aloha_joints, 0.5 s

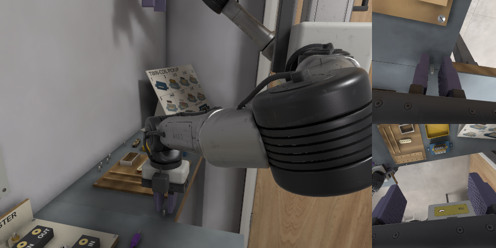R joints 129 4 -94 63 -55 106 -118, 500 30 487, 0 0 -100, 0 -100 0, 94. L joints 88 79 -110 128 75 -73 -39, 356 375 28, 0 0 -100, -100 0 0, 18. Torso joints 311. Base. Camera 211 849 381, 20 -93 -31, -97 -22 3
[1.530, 1.382, -1.921, 2.235, 1.318, -1.269, -0.680, 0.19, 2.245, 0.073, -1.638, 1.095, -0.953, 1.853, -2.052, 1.00, 0.311, 0.000, 0.000, 0.000]

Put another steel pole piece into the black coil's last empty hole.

[1.528, 1.381, -1.921, 2.233, 1.316, -1.267, -0.689, 0.00, 2.245, 0.073, -1.638, 1.094, -0.953, 1.853, -2.052, 1.00, 0.311, 0.000, 0.000, 0.000]
